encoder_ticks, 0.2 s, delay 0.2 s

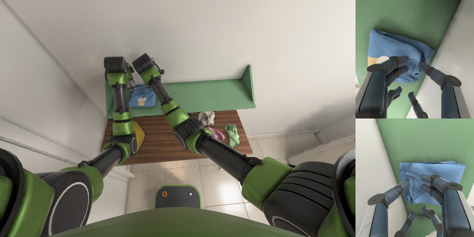R joints -36 47 69 -23 -72 -147, 696 166 1258, 15 7 -99, -99 -4 -15, 20, tips 0 -18 143, 12 20 145, -12 19 145. L joints 5 30 101 -4 -83 -170, 688 269 1259, 16 -5 -99, 96 24 14, 20, tips 0 18 143, 12 -20 145, -12 -19 145. Torso joints 839. Base. Camera 104 2 1830, 52 0 -85, 0 -100 0
1641,2584,2829,1788,1229,371,20,0,-18,143,12,20,145,-12,19,145,2100,2387,3200,2008,1109,114,20,0,18,143,12,-20,145,-12,-19,145,839,0,0,2048

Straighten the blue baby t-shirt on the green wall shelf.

1647,2582,2788,1815,1216,372,29,0,-24,146,12,22,147,-12,23,147,2096,2379,3169,2003,1087,114,29,0,24,145,12,-22,146,-12,-22,146,839,0,0,2048
